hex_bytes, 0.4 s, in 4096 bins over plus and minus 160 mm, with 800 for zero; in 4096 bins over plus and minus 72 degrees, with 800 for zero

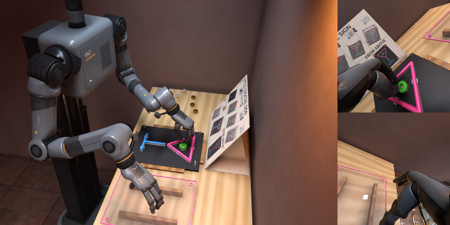R -68 837 676, 0 100 1, 80 0 -60, 96, tips 17 -13 122, 29 106 123, 6 107 125, -18 107 121. L 78 940 1084, -1 100 0, -94 -1 35, 6, tips 17 -36 123, 25 -58 124, 6 -58 124, -13 -42 60. Base. Camera 1006, 1 59 81, 100 -1 0

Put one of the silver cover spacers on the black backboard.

8057FF80280080080000080080080080080080080080080080080080040F836767802801843AFA80087B80080A78C7FD8007938018018088398038007FF
